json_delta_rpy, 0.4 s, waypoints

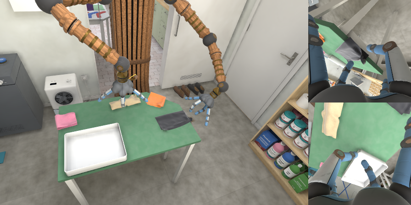R 620 -247 1060, 0 0 -100, 97 -26 0, 22, tips 0 -21 179, 146 0 157, 0 21 179, -146 0 157. L 679 295 874, 3 -66 -75, -4 75 -66, 66, tips 0 43 179, 144 0 160, 0 -42 178, -146 0 158. Base. Camera 1398 -401 1860, -64 30 -70, 34 94 9

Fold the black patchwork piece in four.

{"right": {"position": {"x": 0.7, "y": 0.2, "z": -0.7}, "rotation": {"roll": 0.2, "pitch": 0.1, "yaw": 0.7}, "grip": 0.12, "thumb": {"thumb_x": 0.0, "thumb_y": 0.1, "thumb_z": 0.0}, "index": {"index_x": -0.1, "index_y": 0.0, "index_z": 0.1}, "middle": {"middle_x": 0.0, "middle_y": 0.6, "middle_z": 0.0}, "ring": {"ring_x": 0.3, "ring_y": 0.0, "ring_z": 0.4}}, "left": {"position": {"x": 3.4, "y": -38.6, "z": -1.8}, "rotation": {"roll": 15.0, "pitch": 0.6, "yaw": -0.9}, "grip": 0.33, "thumb": {"thumb_x": 0.0, "thumb_y": -0.4, "thumb_z": 0.0}, "index": {"index_x": 2.6, "index_y": 0.0, "index_z": -2.5}, "middle": {"middle_x": 0.0, "middle_y": -0.1, "middle_z": 0.0}, "ring": {"ring_x": 0.1, "ring_y": 0.0, "ring_z": -0.2}}, "base": {"forward": 0.1, "left": 0.0, "turn_left": 0.0}}
